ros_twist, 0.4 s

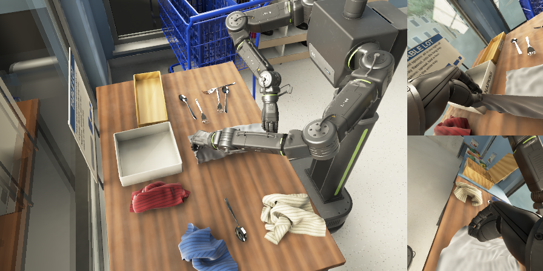R 324 93 929, -7 14 -99, 36 93 10, 0, tips 12 34 104, 18 45 105, 3 45 105, -10 40 103, -23 42 92. L 629 92 931, 18 -24 -95, -61 73 -30, 1, tips 12 -32 104, 18 -43 106, 4 -48 105, -10 -40 102, -24 -41 92. Base. Camera 789 919 1906, -14 -66 -74, -97 24 -3

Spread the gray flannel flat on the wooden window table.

right_twist: {linear: {x: -0.001, y: 0.101, z: -0.108}, angular: {x: -0.10, y: -0.03, z: 0.04}}
right_gripper: {position: 0.000}
right_thumb: {thumb_x: 0.000, thumb_y: 0.000, thumb_z: 0.000}
right_index: {index_x: 0.000, index_y: 0.000, index_z: 0.000}
right_middle: {middle_x: 0.000, middle_y: 0.000, middle_z: 0.000}
right_ring: {ring_x: 0.000, ring_y: 0.000, ring_z: 0.000}
right_little: {little_x: 0.000, little_y: 0.000, little_z: 0.000}
left_twist: {linear: {x: -0.001, y: 0.102, z: -0.107}, angular: {x: 0.11, y: -0.05, z: 0.03}}
left_gripper: {position: 0.000}
left_thumb: {thumb_x: 0.000, thumb_y: 0.000, thumb_z: 0.000}
left_index: {index_x: 0.000, index_y: 0.000, index_z: 0.000}
left_middle: {middle_x: 0.000, middle_y: 0.000, middle_z: 0.000}
left_ring: {ring_x: 0.000, ring_y: 0.000, ring_z: 0.000}
left_little: {little_x: 0.000, little_y: 0.000, little_z: 0.000}
cmd_vel: {linear: {x: 0.000, y: 0.000}, angular: {z: 0.000}}
